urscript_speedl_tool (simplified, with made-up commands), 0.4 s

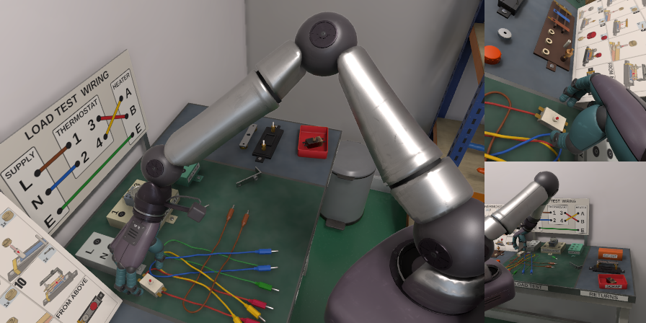R -216 648 382, 0 100 0, -57 0 -82, 48, tips 15 16 124, 24 78 125, 6 78 125, -10 40 66, -21 39 59. Camera 696, -3 67 74, 100 4 0

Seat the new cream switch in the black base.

speedl(in_tool([0.001, 0.000, 0.005, 0.00, 0.00, 0.00]), a=5)
rq_move(145)
set_thumb([0.000, 0.013, 0.000])
set_index([0.000, -0.013, 0.000])
set_middle([0.000, -0.013, 0.000])
set_ring([0.000, 0.000, 0.000])
set_little([0.000, 0.000, 0.000])
